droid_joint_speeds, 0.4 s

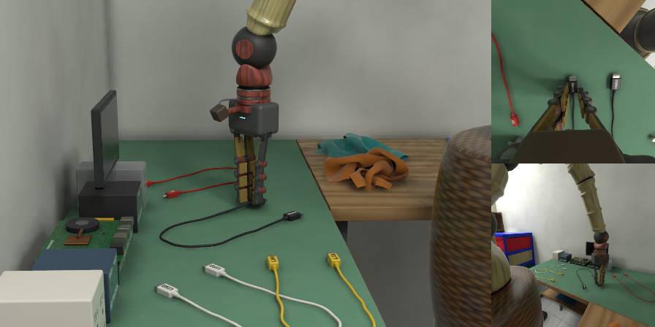R joints -16 23 34 97 0 25 112, 530 148 31, 0 0 -100, -99 11 0, 19. Torso joints 246. Base. Camera -336 1111 432, 65 -71 -26, -74 -68 0

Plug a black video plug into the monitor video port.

[-0.07, -0.15, -0.09, 0.04, 0.00, 0.20, -1.01, 1.00, 0.000, 0.000, 0.000, 0.000]
